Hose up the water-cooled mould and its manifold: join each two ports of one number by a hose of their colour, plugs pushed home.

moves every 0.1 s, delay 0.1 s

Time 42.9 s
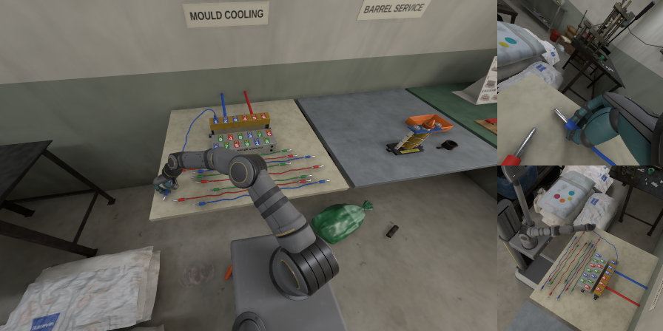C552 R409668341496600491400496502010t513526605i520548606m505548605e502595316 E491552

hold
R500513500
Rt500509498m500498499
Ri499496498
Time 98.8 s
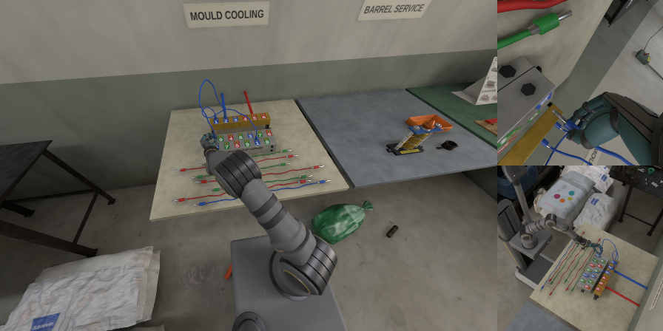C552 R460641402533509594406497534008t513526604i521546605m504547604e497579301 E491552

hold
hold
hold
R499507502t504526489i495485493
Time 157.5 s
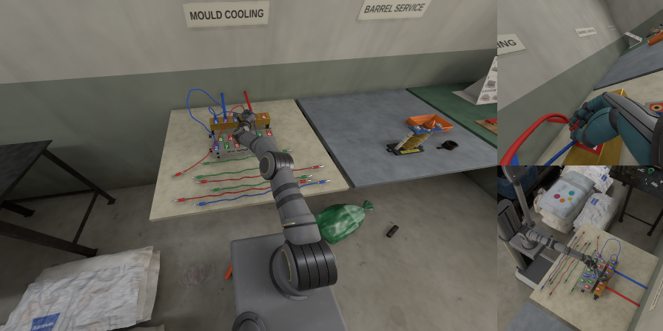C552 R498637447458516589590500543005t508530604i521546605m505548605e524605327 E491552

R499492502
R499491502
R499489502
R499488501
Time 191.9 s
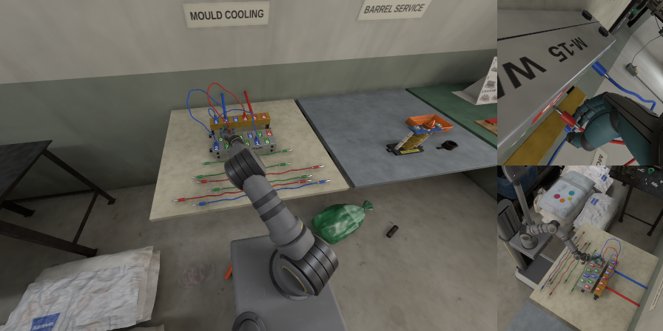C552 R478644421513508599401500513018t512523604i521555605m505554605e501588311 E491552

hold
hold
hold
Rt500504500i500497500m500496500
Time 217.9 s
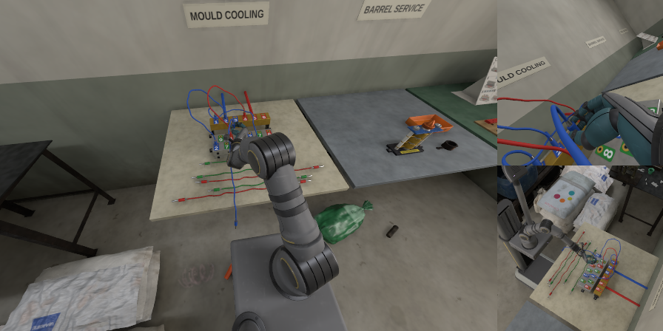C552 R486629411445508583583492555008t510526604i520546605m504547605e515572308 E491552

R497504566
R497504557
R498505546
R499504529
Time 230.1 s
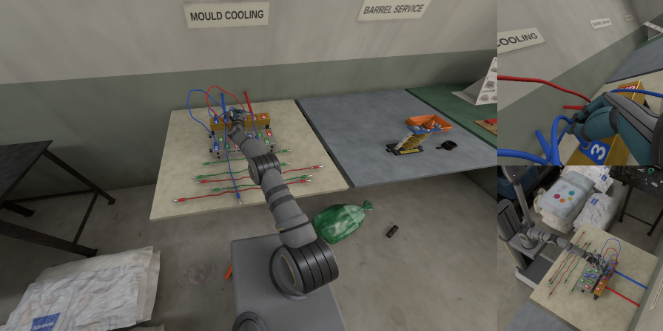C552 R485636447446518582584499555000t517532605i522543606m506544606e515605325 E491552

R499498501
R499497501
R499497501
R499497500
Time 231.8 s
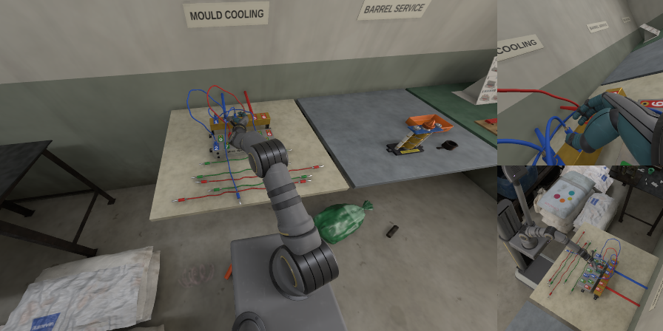C552 R487632430446520582583500555023t512521604i520557605m505557605e515585318 E491552

R502497431t500501500
R502497431
R502497433499498498500
R503497436498495495500
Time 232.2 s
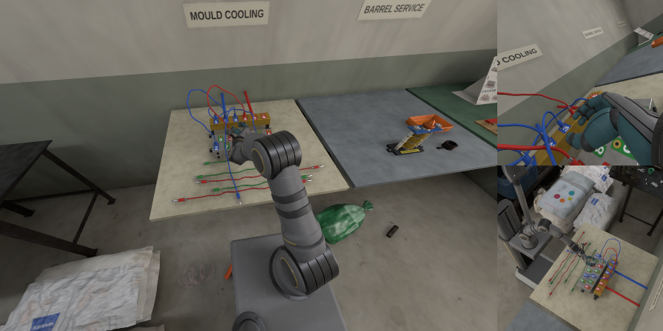C552 R488630406446520582583500555022t512522604i520556605m505556605e517569306 E491552

R502499448497491490500
R502501461496487486500
R501502474495485483500
R502502481495484483500
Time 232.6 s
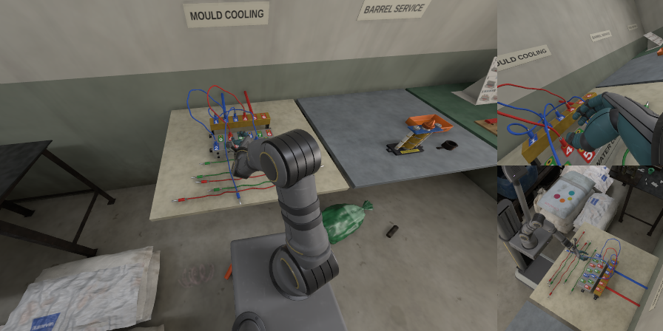C552 R489630388440529575576492564022t512522604i520556605m505556605e521560296 E491552

R501502485495484482500
R501502487495484483500
R501502488495484483500
R500502489495484483500
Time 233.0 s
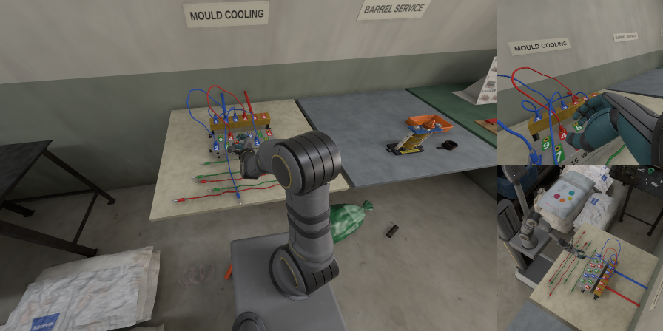C552 R489631382435546560560482578022t512522604i520556605m505556605e525556290 E491552

R500502490496484482500
R500502490496484483500
R500502490497483483500
R500502489497483483500
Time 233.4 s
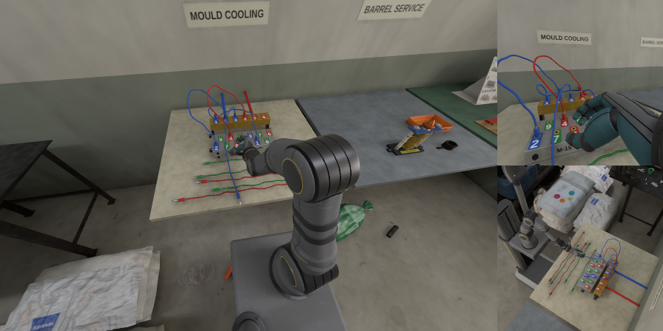C552 R489632377436562545539476589022t512522604i520556605m505556605e529553285 E491552

R500502490498483483500
R500503489498483483500
R499503490499483484500
R499504490499483484500
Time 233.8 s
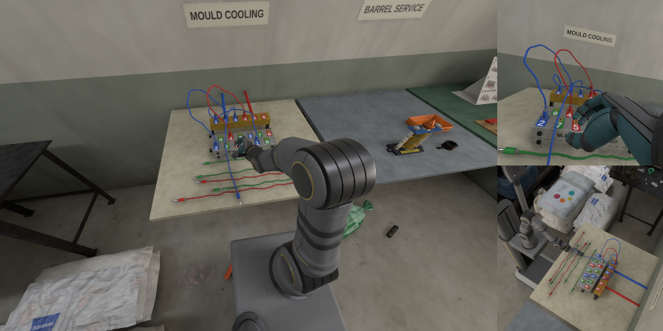C552 R490633373442575531515473595022t512522604i520556605m505556605e531552282 E491552

R499503490499482484500
R499504489500482484500
R499504489500482484500
R499505489501482485500
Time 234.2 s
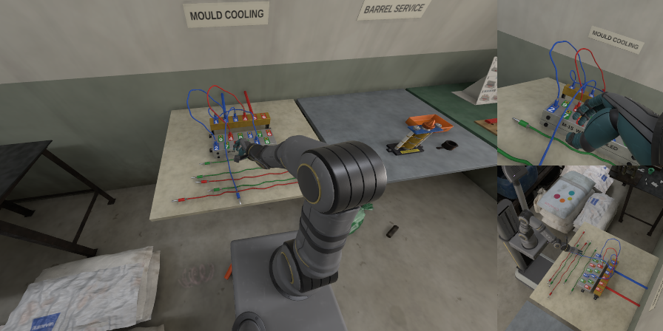C552 R490635369452586520490472596022t512522604i520556605m505556605e533551280 E491552

R498504489501481485500
R499505489501481485500
R499506489501481485500
R499506489501481486500
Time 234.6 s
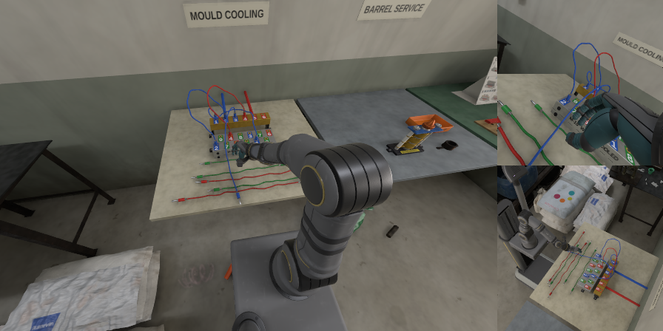C552 R490636364465593512465475590022t512522604i520556605m505556605e534551279 E491552

R498507489500480487500
R498507489500480487500
R499508488500479487500
R499508488501479487500
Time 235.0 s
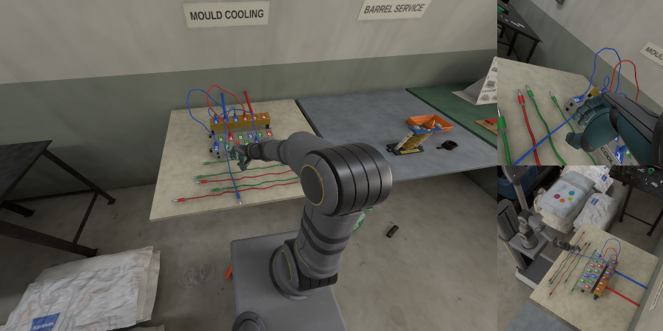C552 R490639360478597506441482579022t512522604i520556605m505556605e534551279 E491552

R499508488500479488500
R499509489500479488500
R499509489500479489500
R499510489500479489500
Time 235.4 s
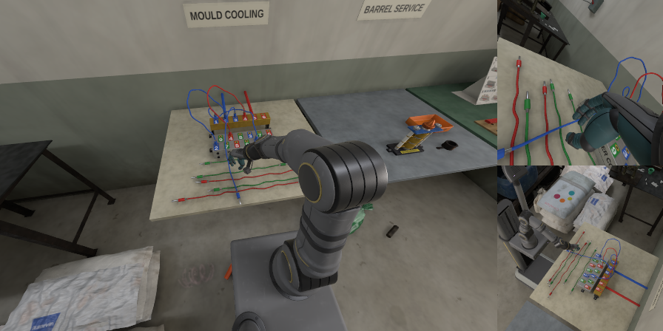C552 R490642356491600503422491561022t512522604i520556605m505556605e534551280 E491552

R499511488499478490500
R499510489499479491500
R500507493499485494500
hold
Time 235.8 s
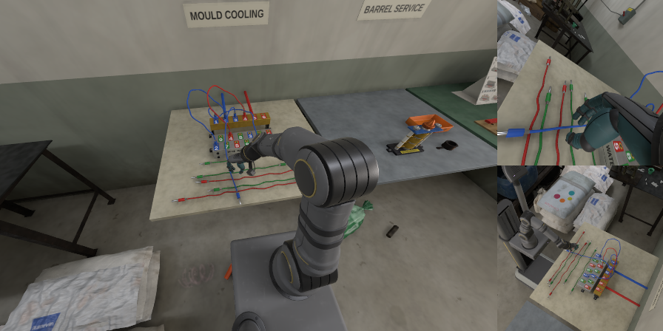C552 R490645351502600501408502540022t512522604i520556605m505556605e533552282 E491552

hold
hold
R499500501
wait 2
R498500500
hold
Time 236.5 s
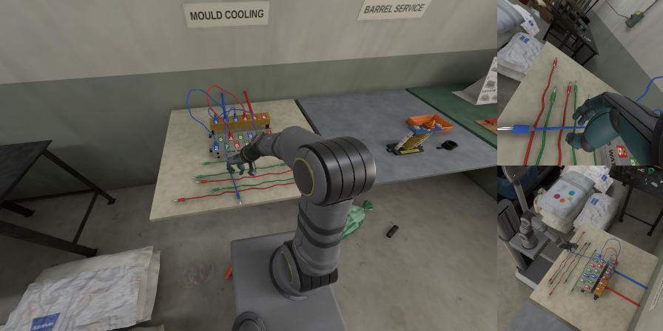C552 R490646351504600501407503536022t512522604i520556605m505556605e532552283 E491552

hold
hold
hold
R500504497499492498500
R500508492499484497500
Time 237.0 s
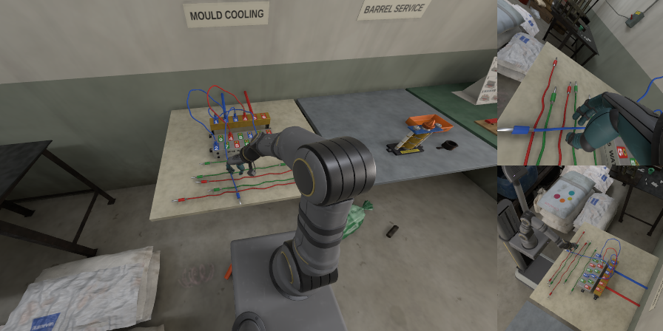C552 R490646350504600501407503536022t512522604i520556605m505556605e532552283 E491552

R500512489498478497500
R500513487497477498500
R501514487497477499500
R501514487496477501500
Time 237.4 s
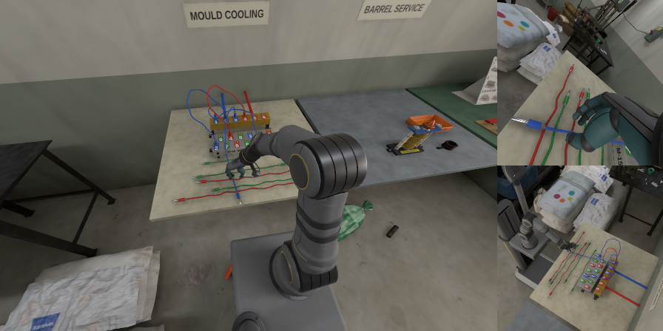C552 R490649346507600500401507512022t512522604i520556605m505556605e532553286 E491552

R501515488495477503500
R500515488494477504500
R501515488494477505500
R501515488494478505500
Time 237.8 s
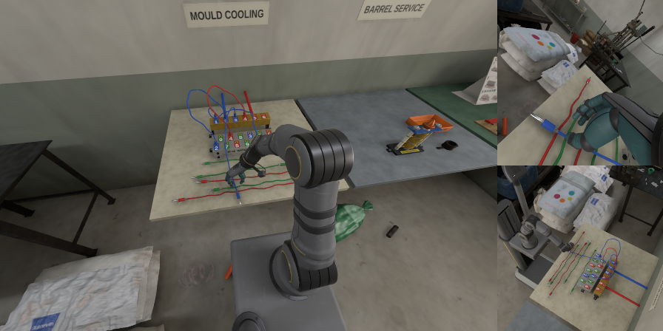C552 R490654342504600496401503484022t512522604i520556605m505556605e531556293 E491552

R501513490495481505500
R501511492496484504500
R500507495497490503500
hold
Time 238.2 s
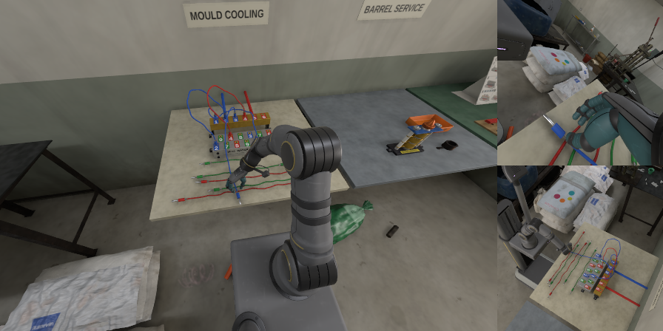C552 R491659338500600491407496463022t512522604i520556605m505556605e531560299 E491552

hold
hold
R501513498500499500500
R502526496500498499500
R502532496
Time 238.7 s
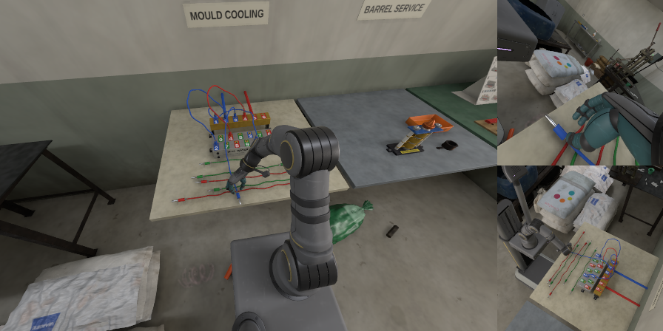C552 R491660337499600490408495460022t512522604i520556605m505556605e531561301 E491552

R501528498500498499500
R500519499500499500500
R500510500
hold
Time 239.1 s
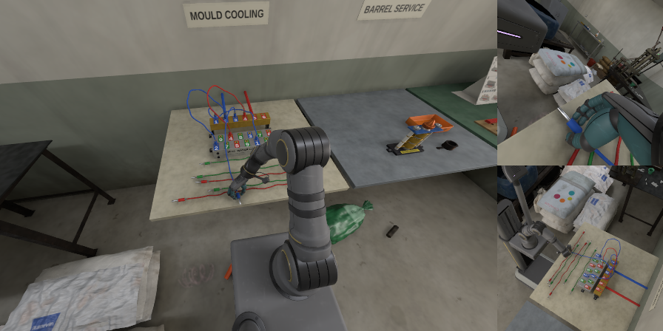C552 R491669336500600490409496458021t513522604i520556605m505556605e530565306 E491552

Rt501505499i499497499m500498499
Rt501514497i499493498m500493498
Rt502523492i498488496m500489496
Rt502523492m500490496
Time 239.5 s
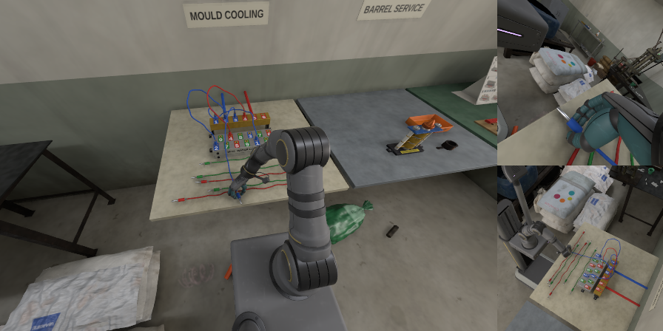C552 R492669336501600491409497458013t513527603i520552604m505553604e529565306 E491552

Rt501514495i499493498m500494498
Rt500505499i500497500m500499500
Ri500496499m499498500
Rt501512496i499492498m499494498
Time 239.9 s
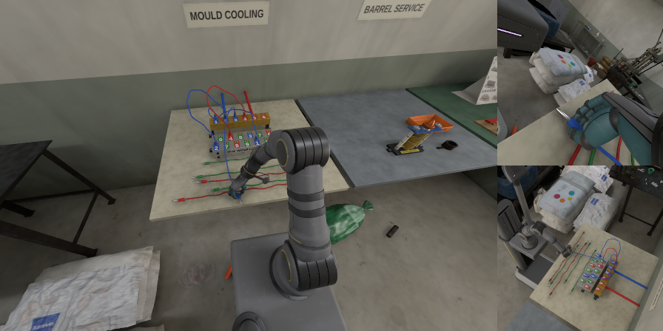C552 R491669336500600491409496458009t513530602i520552604m506551603e530565306 E491552

Rt502515495i499491497m499493498
Rt502517494i499490497m500492497
Rm500492497
Ri498490497
R499502501
R499494503
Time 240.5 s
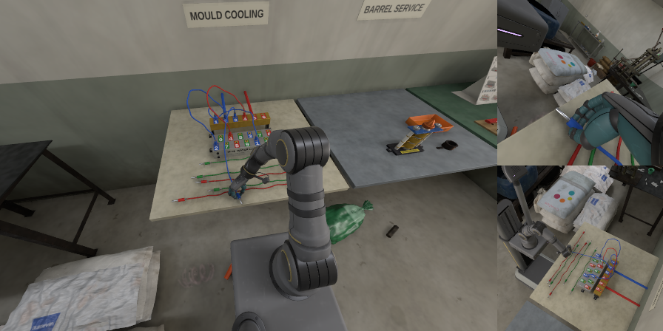C552 R491669336500600491409496458008t513530602i520551604m505551603e530565306 E491552

R498483505
R497470508t502518493i499489496m499491497
R497465509
R498474507
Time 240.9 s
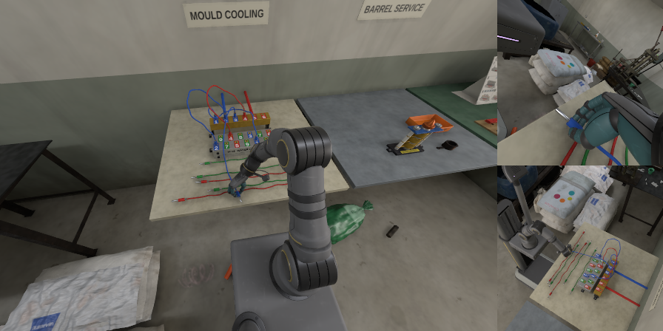C552 R491664337500600490409496458008t513530603i519551605m505551604e530563304 E491552

R499487504
hold
hold
hold
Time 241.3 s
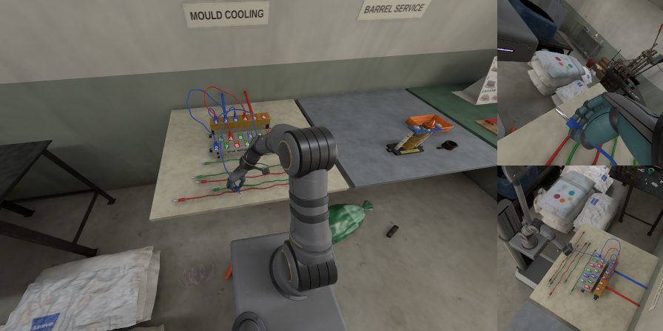C552 R491658339500600490409496458008t513530603i520551605m505551604e530561301 E491552

hold
hold
hold
hold
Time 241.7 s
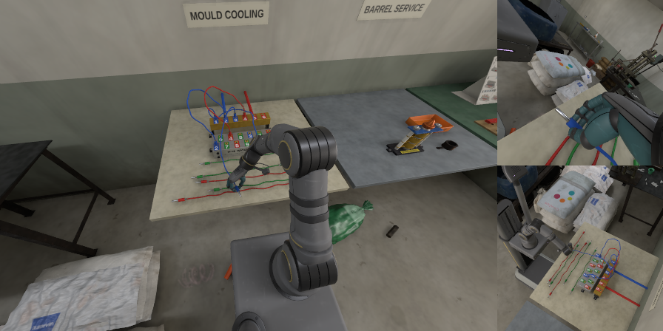C552 R491658339500600490409496458008t513530603i520551605m505551604e530561301 E491552

hold
R503495506503504505500
R506488510506508509500
R509483514509511513500i498488496m500490495
R510481515511512515500
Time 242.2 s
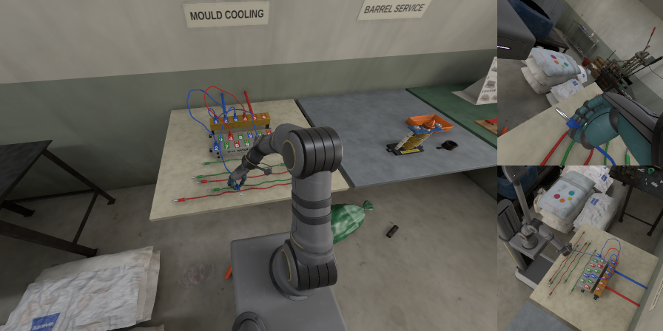C552 R492655340493600495408492463008t513530603i520551605m505551604e531560300 E491552

R510481515512513515500
R509481515513513515500
R508482515513513514500
R508483515514513513500
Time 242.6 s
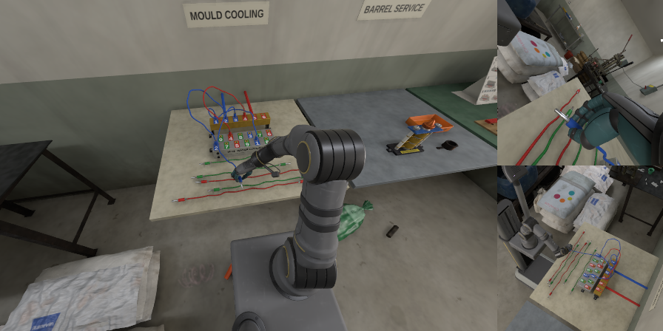C552 R494649346476596511405479475008t513529603i521550605m506550604e536556294 E491552

R507484514515514512500
R507484514516514511500
R506485514517514509500
R506486514517514508500
